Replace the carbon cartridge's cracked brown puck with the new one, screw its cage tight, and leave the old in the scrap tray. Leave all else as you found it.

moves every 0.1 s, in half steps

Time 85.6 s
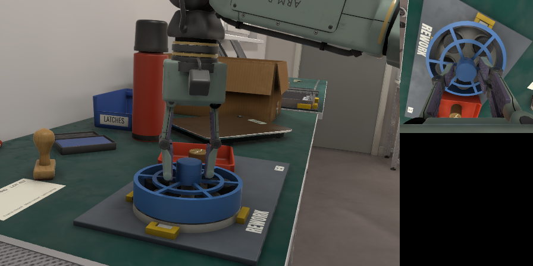C513 R499544382500600500401500490047e578502343

R500500500
hold
R500500500500502500460
R500500500500502500460
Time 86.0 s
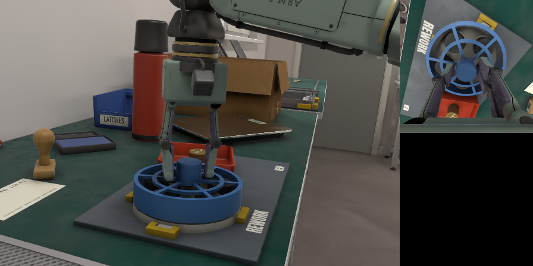C513 R499544382500600500401500484047e578502343

R500500500500500500460
R500500500500500500460
R500500500500500500463
hold
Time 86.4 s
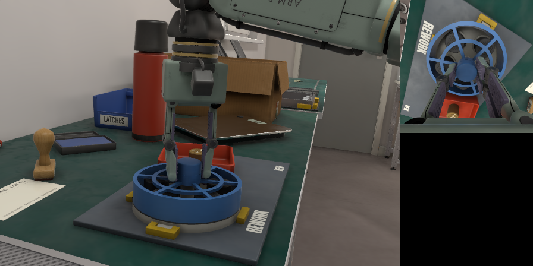C513 R499544382500600500401500485036e578502343

hold
hold
hold
hold
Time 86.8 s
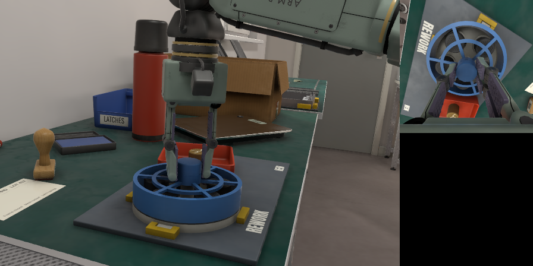C513 R499544382500600500401500485036e578502343

R500500500500518500500
R500500500500540500500
R500500500500566500500
R500500500500588500500
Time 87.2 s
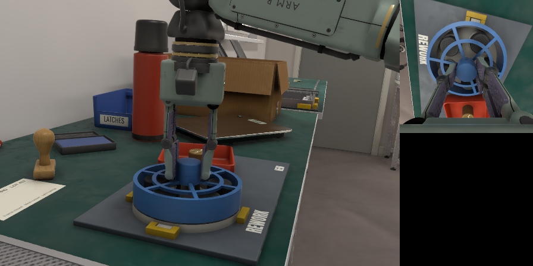C513 R499544382500600500402500519036e577504343

R500500500500602500500
R500500500500612500500
R500500500500614500500e494508500
R500500500500614500500e498502500
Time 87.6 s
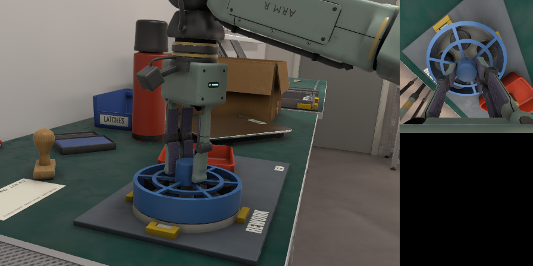C513 R499544382500600500445500583036e576508342

R500500500500616500500
R500500500500616500500e500498500
R500500500500616500500
R500500500500616500500e500500500
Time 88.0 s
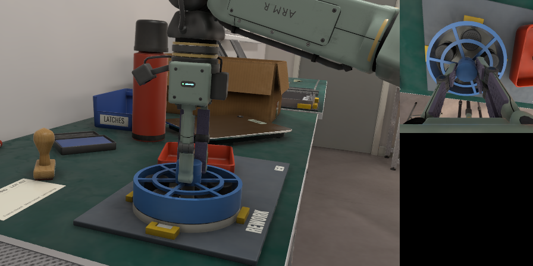C513 R499544382500600500525500597036e576508342

R500500500500614500500e504492502
R500500500500616500500
R500500500500618500500e496506500
R500500500500616500500e502494500
